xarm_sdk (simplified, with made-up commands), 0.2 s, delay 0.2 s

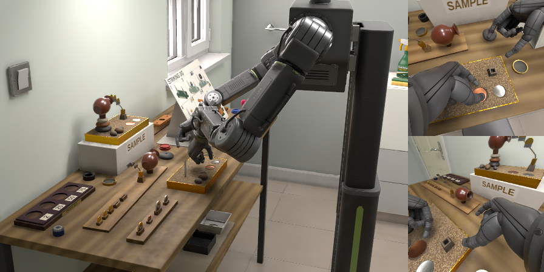R 475 -129 69, -18 64 -74, 96 27 0, 40, tips 13 3 104, 13 75 105, 5 36 63, -8 34 56, -17 33 50. L 391 -41 57, -39 -48 -79, -88 -5 47, 10, tips 13 -23 104, 13 -56 105, 6 -37 61, -8 -34 54, -18 -33 48. Base. Camera 53 1550 721, 20 -92 -34, -98 -21 0
right.set_servo_cartesian([475.3, -129.3, 68.6, -179.6, -42.0, 105.5])
right.set_gripper_position(425)
right.move_thumb(12.9, 2.9, 104.4)
right.move_index(13.0, 75.2, 105.1)
right.move_middle(4.9, 36.3, 62.8)
right.move_ring(-8.3, 33.6, 56.0)
right.move_little(-17.5, 32.9, 50.3)
left.set_servo_cartesian([390.7, -40.8, 57.1, 149.4, -23.9, -73.5])
left.set_gripper_position(110)
left.move_thumb(12.5, -23.1, 104.4)
left.move_index(12.7, -55.6, 105.1)
left.move_middle(5.6, -36.8, 60.7)
left.move_ring(-8.0, -33.9, 54.3)
left.move_little(-18.1, -33.1, 48.3)
base.move(0.0, 0.0, 0.0)

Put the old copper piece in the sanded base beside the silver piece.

right.set_servo_cartesian([475.2, -129.4, 68.6, -179.6, -41.9, 105.5])
right.set_gripper_position(426)
right.move_thumb(13.0, 2.7, 104.4)
right.move_index(13.1, 75.3, 105.1)
right.move_middle(4.9, 36.3, 62.6)
right.move_ring(-8.4, 33.7, 55.6)
right.move_little(-18.1, 32.9, 50.3)
left.set_servo_cartesian([389.2, -37.3, 58.2, 149.4, -23.9, -73.5])
left.set_gripper_position(112)
left.move_thumb(12.4, -23.4, 104.4)
left.move_index(12.0, -55.9, 104.8)
left.move_middle(5.6, -36.9, 62.1)
left.move_ring(-8.0, -33.9, 55.3)
left.move_little(-17.3, -33.1, 50.3)
base.move(-0.2, -0.1, 0.0)
